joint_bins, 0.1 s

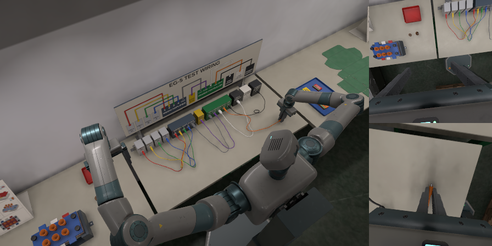R joints 81 84 -109 103 82 -63 112, 436 -587 14, 0 0 -100, -100 3 0, 10. L joints 0 125 17 91 127 -103 11, 428 550 543, 0 0 -100, 0 -100 0, 128. Torso joints 786. Base. Camera -134 508 1513, 50 -28 -82, -53 -85 -4

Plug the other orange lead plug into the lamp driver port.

131 130 131 130 129 122 122 1 128 128 128 128 128 128 128 255 128 128 128 128
